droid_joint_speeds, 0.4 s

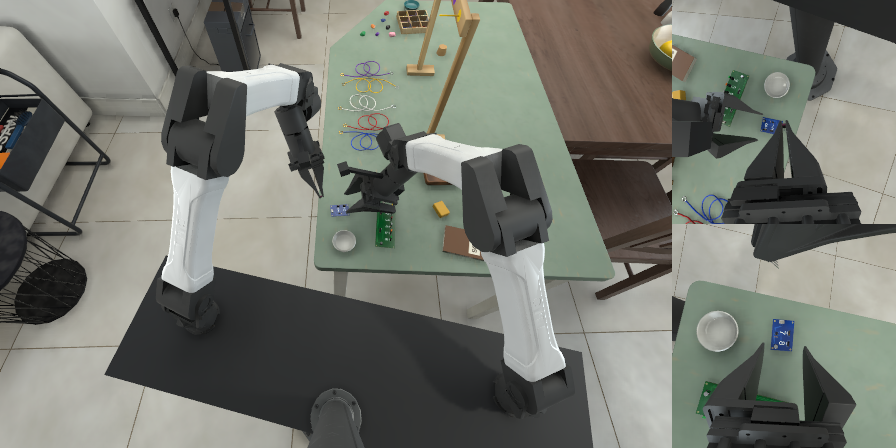R joints 33 55 74 44 64 108, 422 74 44, -14 44 -89, 95 30 0, 52. L joints 11 43 77 77 65 39, 382 139 123, -34 -36 -87, -55 82 -13, 5. Camera 15 14 726, 44 10 -89, 23 -97 0

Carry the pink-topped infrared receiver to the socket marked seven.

[0.08, 0.11, -0.12, 0.08, 0.27, 0.05, 0.31, 0.00, 0.00, 0.00, 0.00, 0.00, 0.00, 0.96]
